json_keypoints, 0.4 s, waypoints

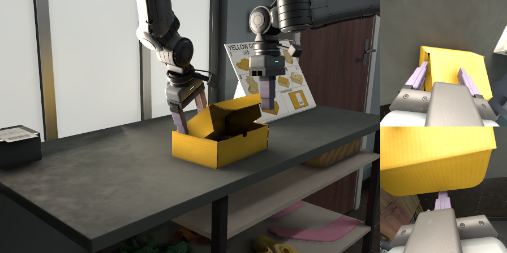R 106 79 150, -12 5 -99, 20 -98 -8, 0. L 248 208 102, 19 -40 -90, 19 -88 44, 76. Base. Camera -664 906 384, 77 -58 -25, -60 -80 1
{"right": {"points": [120.4, 72.7, 268.8, 103.8, 88.7, 150.6, 107.8, 69.1, 149.1]}, "left": {"points": [225.7, 256.3, 209.3, 257.1, 165.4, 122.8, 239.0, 250.4, 80.8]}, "base": [0.0, 0.0, 0.000]}

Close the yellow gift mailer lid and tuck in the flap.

{"right": {"points": [123.1, 78.7, 270.6, 106.9, 94.5, 152.3, 110.8, 75.0, 150.8]}, "left": {"points": [223.2, 255.9, 201.9, 254.8, 164.3, 116.1, 237.2, 249.5, 73.4]}}
